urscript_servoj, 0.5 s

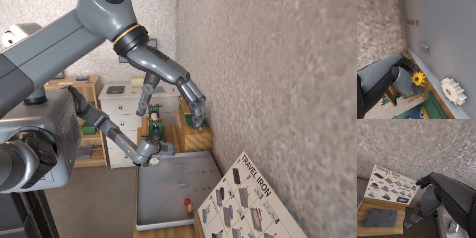R joints 38 122 11 120 110 -97 62, 413 -331 590, 0 0 -100, 91 -42 0, 96, tips 17 -13 122, 29 106 123, 6 107 125, -18 107 121. L joints 16 48 -56 110 -19 -91 31, 506 294 69, 8 83 -55, -98 16 11, 36, tips 17 -21 123, 26 -77 125, 6 -71 124, -14 -43 57. Torso joints 755. Base. Camera 339 -730 775, 20 88 -44, 97 -22 1
servoj([0.6627, 2.1219, 0.1961, 2.0866, 1.9283, -1.6901, 1.0762]) # right
rq_move(0) # right
set_thumb([0.017, -0.013, 0.122]) # right
set_index([0.029, 0.106, 0.123]) # right
set_middle([0.006, 0.107, 0.125]) # right
set_ring([-0.018, 0.107, 0.121]) # right
servoj([0.2828, 0.8346, -0.9779, 1.9219, -0.3370, -1.5895, 0.5344]) # left
rq_move(159) # left
set_thumb([0.017, -0.021, 0.123]) # left
set_index([0.026, -0.077, 0.125]) # left
set_middle([0.006, -0.071, 0.124]) # left
set_ring([-0.014, -0.043, 0.057]) # left
set_torso([0.755])
set_base([0.000, 0.000, 0.0000])

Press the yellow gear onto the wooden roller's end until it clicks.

servoj([0.3269, 0.8995, -1.1238, 1.8655, -0.3846, -1.7458, 0.2178]) # left
rq_move(198) # left
set_thumb([0.022, -0.060, 0.108]) # left
set_index([0.024, -0.051, 0.118]) # left
set_middle([0.006, -0.055, 0.118]) # left
set_base([0.000, 0.000, 0.0002])
